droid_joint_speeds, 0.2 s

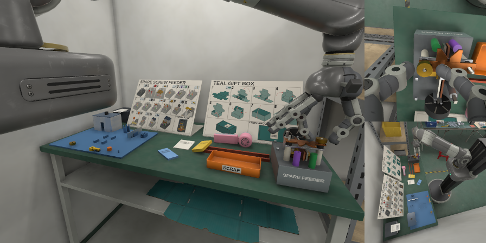R joints 11 70 -63 84 43 79 157, 488 -467 954, 0 0 -100, -10 100 0, 32, tips 0 -28 176, 30 125 157, 0 27 178, -30 124 157. Torso joints 870. Base. Camera -98 -325 1130, 87 40 -27, 42 -91 -1

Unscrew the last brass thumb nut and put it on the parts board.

[0.01, -0.01, 0.02, -0.01, -0.02, -0.02, -0.09, 0.86, 0.000, 0.029, 0.000, 0.000, 0.000, 0.000, 0.000, -0.030, 0.000, 0.000, 0.000, 0.000, 0.000, 0.000, 0.000, 0.00]
